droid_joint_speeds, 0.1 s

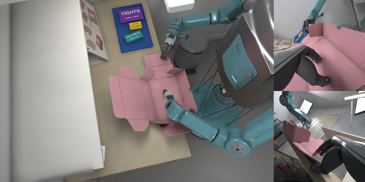R joints -10 19 13 83 118 -68 -108, 376 -237 25, 48 63 -61, 37 49 79, 42, tips 15 18 125, 21 76 126, 4 76 125. L joints 39 20 -51 85 66 -69 -51, 424 36 17, 0 -1 -100, 1 100 -1, 59, tips 16 -9 124, 21 -83 125, 4 -83 125. Torso joints 350. Base. Camera 641 353 1135, -5 -35 -94, -98 21 -2

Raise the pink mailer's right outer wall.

[0.36, 0.41, -0.26, 0.23, 0.05, -0.29, 0.55, 0.55, 0.000, 0.000, 0.000, 0.000, 0.000, 0.000, 0.000, 0.000, 0.000, 0.01, 0.01, 0.00, 0.02, 0.00, -0.01, 0.01, 0.40, 0.000, 0.000, 0.000, 0.000, 0.000, 0.000, 0.000, 0.000, 0.000, -0.006, 0.000, 0.000, 0.00]
